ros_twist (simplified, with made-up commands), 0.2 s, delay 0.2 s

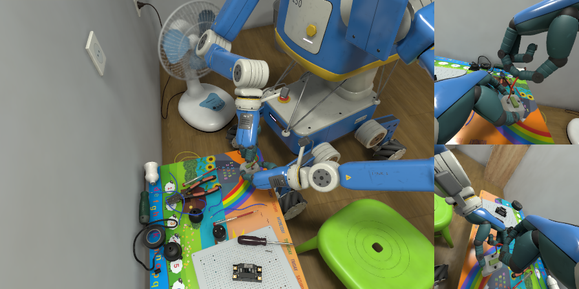R 385 170 330, -6 8 -99, 73 69 1, 0, tips 18 40 107, 19 51 109, 6 45 63. L 387 166 263, 3 -82 -57, -100 -4 0, 26, tips 15 -18 124, 15 -73 125, 6 -45 63. Base. Camera 609 566 950, -20 -60 -77, -90 43 -11

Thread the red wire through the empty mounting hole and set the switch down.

right_twist: {linear: {x: -0.006, y: -0.006, z: 0.000}, angular: {x: 0.00, y: 0.00, z: 0.00}}
right_gripper: {position: 0.000}
right_thumb: {thumb_x: 0.000, thumb_y: 0.000, thumb_z: 0.000}
right_index: {index_x: 0.000, index_y: 0.000, index_z: 0.000}
right_middle: {middle_x: 0.000, middle_y: 0.000, middle_z: 0.000}
left_twist: {linear: {x: 0.000, y: 0.000, z: 0.000}, angular: {x: 0.00, y: 0.00, z: 0.00}}
left_gripper: {position: 0.011}
left_thumb: {thumb_x: 0.000, thumb_y: 0.000, thumb_z: 0.000}
left_index: {index_x: 0.000, index_y: 0.000, index_z: 0.000}
left_middle: {middle_x: 0.000, middle_y: 0.000, middle_z: 0.000}
cmd_vel: {linear: {x: 0.000, y: 0.000}, angular: {z: 0.00}}
